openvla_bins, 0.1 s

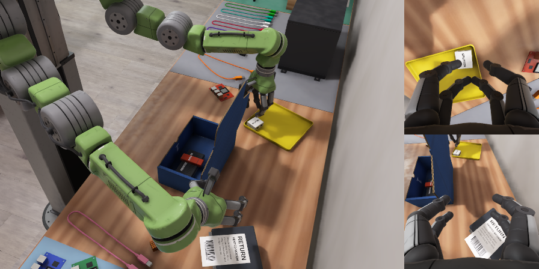R 44 152 842, 39 -1 92, 87 35 -36, 78, tips 19 -47 146, 18 47 147, -18 47 147, -18 -47 147. L 190 -94 1242, -7 71 70, -56 -60 57, 39, tips 19 28 147, 18 -26 147, -18 -7 147, -18 7 147. Base. Camera 891, 3 -69 -72

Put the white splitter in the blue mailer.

128 128 128 128 128 128 158 128 128 128 128 128 128 128 128 128 128 128 128 128 128 128 128 128 128 63 128 130 129 128 125 130 128 124 131 128 132 131 128 128 128
